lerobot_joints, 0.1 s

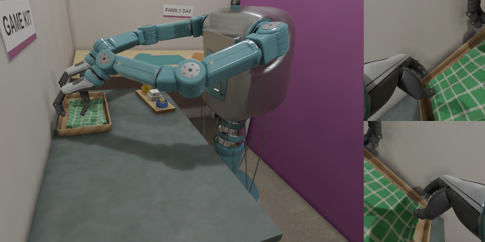R joints 88 21 -87 63 41 -51 58, 732 -136 63, 18 0 -98, 98 2 18, 45, tips 15 17 125, 21 77 125, 4 77 125. L joints 75 5 -59 56 20 -62 49, 729 65 60, 17 0 -98, -98 -2 -17, 45, tips 15 -16 124, 21 -77 126, 4 -76 125. Torso joints 238. Base. Camera 637 860 425, -33 -82 -46, -94 34 7
{"right_j1.pos": 88.1, "right_j2.pos": 20.7, "right_j3.pos": -87.2, "right_j4.pos": 63.1, "right_j5.pos": 41.2, "right_j6.pos": -51.3, "right_j7.pos": 57.9, "right_grip.pos": 47, "right_thumb_x.pos": 14.7, "right_thumb_y.pos": 16.6, "right_thumb_z.pos": 124.7, "right_index_x.pos": 21.2, "right_index_y.pos": 77.1, "right_index_z.pos": 125.4, "right_middle_x.pos": 4.3, "right_middle_y.pos": 76.7, "right_middle_z.pos": 125.0, "left_j1.pos": 75.4, "left_j2.pos": 5.4, "left_j3.pos": -59.2, "left_j4.pos": 55.7, "left_j5.pos": 19.9, "left_j6.pos": -62.5, "left_j7.pos": 49.0, "left_grip.pos": 47, "left_thumb_x.pos": 15.2, "left_thumb_y.pos": -16.3, "left_thumb_z.pos": 124.1, "left_index_x.pos": 21.1, "left_index_y.pos": -76.7, "left_index_z.pos": 125.8, "left_middle_x.pos": 4.1, "left_middle_y.pos": -76.1, "left_middle_z.pos": 125.0, "t1.pos": 238.5, "forward.pos": 0.0, "left.pos": 0.0, "turn_left.pos": 0.0}

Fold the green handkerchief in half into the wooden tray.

{"right_j1.pos": 90.3, "right_j2.pos": 21.6, "right_j3.pos": -85.9, "right_j4.pos": 65.1, "right_j5.pos": 43.8, "right_j6.pos": -54.3, "right_j7.pos": 56.1, "right_grip.pos": 48, "right_thumb_x.pos": 14.8, "right_thumb_y.pos": 16.1, "right_thumb_z.pos": 124.7, "right_index_x.pos": 21.1, "right_index_y.pos": 77.8, "right_index_z.pos": 125.2, "right_middle_x.pos": 4.3, "right_middle_y.pos": 77.1, "right_middle_z.pos": 125.0, "left_j1.pos": 77.2, "left_j2.pos": 6.0, "left_j3.pos": -58.1, "left_j4.pos": 58.2, "left_j5.pos": 21.4, "left_j6.pos": -66.3, "left_j7.pos": 47.7, "left_grip.pos": 48, "left_thumb_x.pos": 15.2, "left_thumb_y.pos": -16.5, "left_thumb_z.pos": 124.3, "left_index_x.pos": 21.1, "left_index_y.pos": -77.0, "left_index_z.pos": 125.8, "left_middle_x.pos": 4.2, "left_middle_y.pos": -77.1, "left_middle_z.pos": 124.7, "t1.pos": 238.5, "forward.pos": 0.0, "left.pos": 0.2, "turn_left.pos": 0.0}
